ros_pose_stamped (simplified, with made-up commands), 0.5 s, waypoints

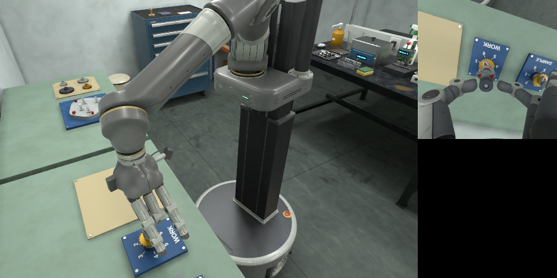R 663 217 999, 0 0 -100, 0 100 0, 38, tips 0 -32 158, 30 125 157, 0 30 161, -30 125 157. Base. Camera 848 678 1551, -54 -62 -58, -75 66 -1
pose: {position: {x: 0.6632, y: 0.2172, z: 0.9991}, orientation: {x: -0.002, y: 1.000, z: -0.001, w: 0.000}}
gripper: {position: 0.0381}
thumb: {thumb_x: 0.0000, thumb_y: -0.0318, thumb_z: 0.1578}
index: {index_x: 0.0303, index_y: 0.1245, index_z: 0.1571}
middle: {middle_x: 0.0000, middle_y: 0.0295, middle_z: 0.1605}
ring: {ring_x: -0.0303, ring_y: 0.1248, ring_z: 0.1568}
base: {forward: 0.0000, left: 0.0000, turn_left: 0.000}

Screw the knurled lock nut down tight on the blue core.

pose: {position: {x: 0.6631, y: 0.2169, z: 0.9993}, orientation: {x: -0.218, y: 0.976, z: -0.001, w: 0.000}}
gripper: {position: 0.0247}
thumb: {thumb_x: 0.0000, thumb_y: -0.0252, thumb_z: 0.1554}
index: {index_x: 0.0303, index_y: 0.1188, index_z: 0.1628}
middle: {middle_x: 0.0000, middle_y: 0.0201, middle_z: 0.1563}
ring: {ring_x: -0.0303, ring_y: 0.1189, ring_z: 0.1610}
base: {forward: 0.0002, left: 0.0000, turn_left: 0.000}
